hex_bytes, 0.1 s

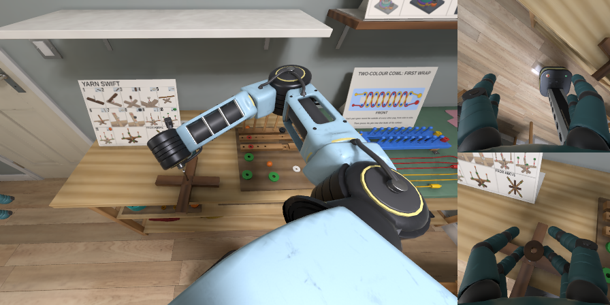R -169 412 344, -21 76 61, 94 0 33, 43, tips 19 -29 131, 19 30 131, -19 21 132, -19 -21 131. L -498 302 70, 0 100 0, 80 0 60, 112, tips 19 66 131, 19 -66 131, -19 -66 131, -19 66 131. Base. Head -37 51. Camera 584, 0 77 63, 100 0 0

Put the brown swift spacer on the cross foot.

7DA8078488008008009DB800800800800800800800800800800800800800800800800800800000800800800800800800800800800800800800800800800800800
